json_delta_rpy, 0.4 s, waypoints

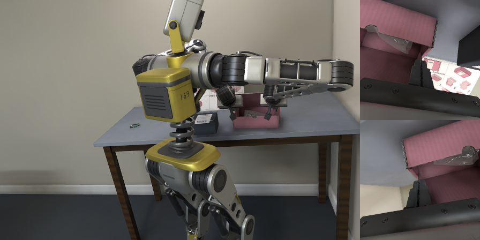R 458 -160 101, 75 27 -60, -32 95 3, 2. L 393 20 103, 75 28 -60, -36 93 -3, 2. Base. Camera -717 -679 571, 67 66 -35, 64 -75 -17

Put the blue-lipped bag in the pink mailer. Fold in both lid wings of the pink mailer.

{"right": {"position": {"x": -1.5, "y": -0.7, "z": -5.4}, "rotation": {"roll": 0.8, "pitch": -2.4, "yaw": 0.0}, "grip": 0.00}, "left": {"position": {"x": -1.2, "y": -0.2, "z": -6.0}, "rotation": {"roll": 0.7, "pitch": -2.8, "yaw": 0.0}, "grip": 0.00}}
